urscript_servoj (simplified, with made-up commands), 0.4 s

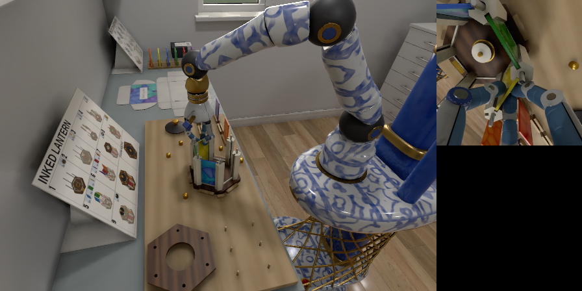R joints -8 31 -35 97 20 62 25, 499 -142 137, -5 2 -100, 52 -86 -5, 6, tips 0 -14 146, 8 6 146, -8 6 146. Torso joints 494. Base. Camera 584 487 639, -17 -75 -64, -98 19 3
servoj([-0.1419, 0.5472, -0.6189, 1.6852, 0.3475, 1.0811, 0.4372])
rq_move(244)
set_thumb([0.000, -0.014, 0.146])
set_index([0.008, 0.006, 0.146])
set_middle([-0.008, 0.006, 0.146])
set_torso([0.494])
set_base([0.000, 0.000, 0.0000])

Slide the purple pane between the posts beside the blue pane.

servoj([-0.1475, 0.5268, -0.6267, 1.6668, 0.3325, 1.1160, 0.4487])
rq_move(232)
set_thumb([0.000, -0.015, 0.146])
set_index([0.012, 0.008, 0.146])
set_middle([-0.012, 0.008, 0.146])
